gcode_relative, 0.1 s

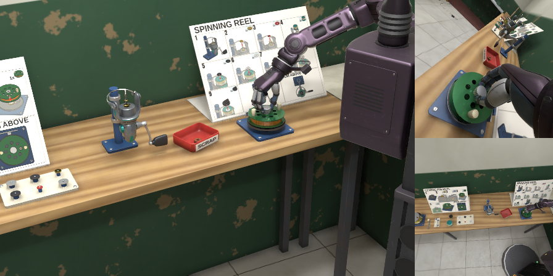R 498 -174 830, 0 0 -100, 44 90 -1, 17, tips 11 24 104, 20 54 105, 5 53 105, -8 34 49, -18 34 44. Base. Camera -499 1139 1620, 60 -64 -48, -74 -68 -2

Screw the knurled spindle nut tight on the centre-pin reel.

G91 G1 X0.5 Y1.1 Z-0.4 A0.3 B-0.3 C-4.1 S2.1
